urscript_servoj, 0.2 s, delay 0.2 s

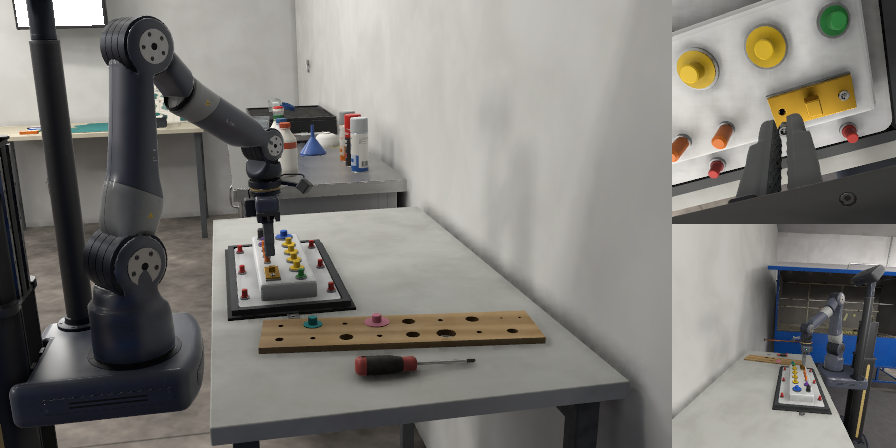R joints -39 15 106 -1 58 40, 325 213 101, 1 0 -100, -1 -100 0, 8. Torso joints 461. Base. Camera 237 -1196 531, 16 95 -26, 99 -17 -3
servoj([-0.6821, 0.2638, 1.8545, -0.0111, 1.0142, 0.7000])
rq_move(237)
set_torso([0.461])
set_base([0.000, 0.000, 0.0000])

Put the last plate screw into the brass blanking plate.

servoj([-0.6803, 0.2727, 1.8564, -0.0085, 1.0033, 0.6963])
rq_move(254)
set_base([0.000, 0.000, -0.0002])
